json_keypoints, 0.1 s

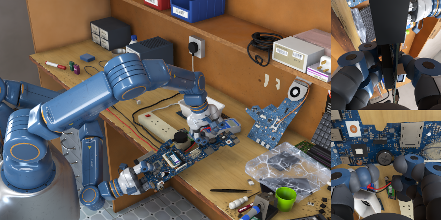R 590 -287 939, 31 -6 -95, -91 26 -31, 16, tips 0 -20 108, 16 18 109, -15 18 109. L 393 -239 842, 86 -40 32, -34 2 94, 7, tips 0 18 115, 16 -12 120, -16 -10 119. Camera -288 -1274 1800, 50 70 -50, 81 -59 -2
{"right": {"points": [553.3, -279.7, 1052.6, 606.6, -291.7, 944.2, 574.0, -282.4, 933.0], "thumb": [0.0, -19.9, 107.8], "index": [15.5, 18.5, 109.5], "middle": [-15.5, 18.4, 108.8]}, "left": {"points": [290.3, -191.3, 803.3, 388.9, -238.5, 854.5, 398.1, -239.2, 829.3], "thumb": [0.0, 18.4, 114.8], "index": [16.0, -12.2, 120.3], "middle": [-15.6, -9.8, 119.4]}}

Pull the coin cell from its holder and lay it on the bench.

{"right": {"points": [551.8, -280.7, 1048.5, 605.9, -291.4, 940.6, 575.4, -282.9, 929.7], "thumb": [0.0, -17.9, 107.8], "index": [15.5, 16.5, 109.5], "middle": [-15.5, 16.4, 109.8]}, "left": {"points": [290.6, -191.3, 803.2, 390.0, -238.6, 851.9, 397.0, -239.1, 833.2], "thumb": [0.0, -2.6, 99.8], "index": [14.3, 11.9, 103.3], "middle": [-15.6, 11.2, 104.3]}}
